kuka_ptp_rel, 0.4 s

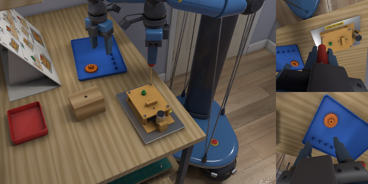R joints 40 -11 115 0 -104 -26, 300 -399 109, 0 0 -100, -24 -97 0, 60. L joints -52 24 86 0 -109 161, 385 -172 186, 1 0 -100, 95 32 0, 27. Torso joints 841. Base. Camera 1045 14 723, -66 -23 -72, -34 94 0

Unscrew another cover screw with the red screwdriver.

R: PTP_REL {A1 -0.03, A2 0.04, A3 -0.08, A4 -0.01, A5 0.02, A6 0.03}
L: PTP_REL {A1 0.09, A2 -0.07, A3 0.23, A4 0.29, A5 -0.14, A6 -48.75}
L: GRIP(0.3)
